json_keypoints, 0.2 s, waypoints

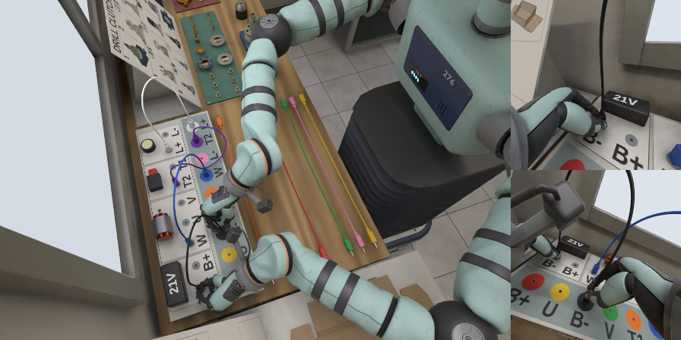R 620 110 71, 7 37 -93, 98 -19 0, 0, tips 13 33 104, 16 45 105, 5 36 60. L 690 214 48, 54 -43 -72, -63 -77 -1, 0, tips 13 -33 104, 13 -50 106, 6 -38 53. Base. Camera 589 328 746, -11 -44 -89, -95 30 -3
{"right": {"points": [611.5, 65.8, 182.1, 610.2, 111.9, 70.8, 629.9, 108.1, 70.8], "thumb": [13.1, 32.5, 103.6], "index": [15.8, 44.9, 105.0], "middle": [5.4, 36.4, 59.6]}, "left": {"points": [625.1, 266.3, 134.4, 683.7, 206.7, 47.7, 696.3, 222.1, 47.9], "thumb": [13.3, -33.0, 103.9], "index": [13.1, -50.4, 105.8], "middle": [5.7, -37.7, 52.7]}, "base": [0.0, 0.0, 0.000]}

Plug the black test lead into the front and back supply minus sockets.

{"right": {"points": [612.2, 67.1, 167.7, 610.4, 113.0, 56.3, 630.5, 109.2, 56.3], "thumb": [15.2, 50.7, 95.9], "index": [17.6, 25.9, 95.6], "middle": [5.4, 36.4, 57.5]}, "left": {"points": [626.1, 265.4, 132.8, 684.4, 205.6, 46.0, 697.1, 221.1, 46.2], "thumb": [19.2, -67.0, 82.9], "index": [20.7, -14.9, 83.5], "middle": [4.9, -37.7, 53.1]}, "base": [0.0, 0.1, 0.000]}
